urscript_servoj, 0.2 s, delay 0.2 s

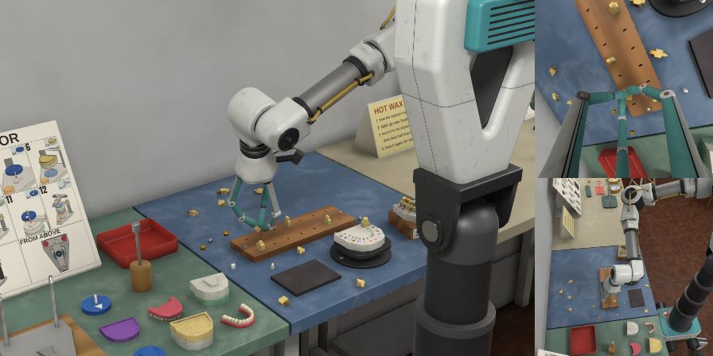R joints 72 16 -112 97 53 -79 -29, 546 -11 42, 24 -20 -95, -51 81 -30, 1, tips 0 0 196, 10 4 199, -9 1 198. Torso joints 515. Base. Camera -753 879 869, 74 -52 -42, -58 -82 -1
servoj([1.2572, 0.2802, -1.9554, 1.6980, 0.9291, -1.3754, -0.5141])
rq_move(253)
set_thumb([0.000, 0.000, 0.196])
set_index([0.010, 0.004, 0.199])
set_middle([-0.009, 0.001, 0.198])
set_torso([0.515])
set_base([0.000, 0.000, 0.0000])

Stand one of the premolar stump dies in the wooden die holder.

servoj([1.1417, 0.5512, -1.6120, 1.5024, 1.6328, -1.0058, -1.1795])
rq_move(255)
set_thumb([0.000, 0.002, 0.196])
set_index([0.000, -0.001, 0.195])
set_middle([0.000, 0.000, 0.195])
set_base([0.000, 0.000, -0.0002])
